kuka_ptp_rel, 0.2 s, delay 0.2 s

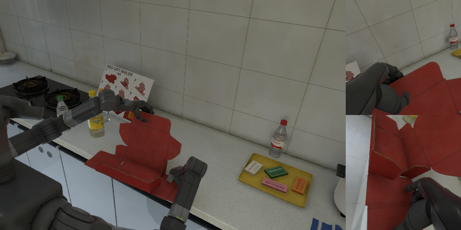R joints 46 29 -10 82 62 -94 -46, 559 -265 814, 0 0 -100, 50 86 0, 68, tips 15 -10 124, 15 103 125, 6 43 74, -9 40 66, -21 39 59. L joints 85 11 -54 80 39 -70 55, 660 -43 1045, 25 -37 -89, -95 9 -30, 23, tips 16 -40 120, 21 -79 125, 4 -77 124, -12 -77 121, -27 -89 109. Torso joints 218. Base. Camera -220 -642 1702, 76 40 -51, 49 -87 4

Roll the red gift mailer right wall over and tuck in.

R: GRIP(65.1)
R: SET_thumb({thumb_x 0.9, thumb_y 0.6, thumb_z 0.2})
L: PTP_REL {A1 -0.64, A2 1.09, A3 0.29, A4 3.60, A5 -0.19, A6 -1.93, A7 1.40}
L: GRIP(0.0)
L: SET_thumb({thumb_x -0.8, thumb_y -0.4, thumb_z 2.7})
L: SET_index({index_x -0.9, index_y 7.7, index_z -2.4})
L: SET_middle({middle_x 0.0, middle_y 6.7, middle_z -0.6})
L: SET_ring({ring_x 0.0, ring_y 5.2, ring_z -0.3})
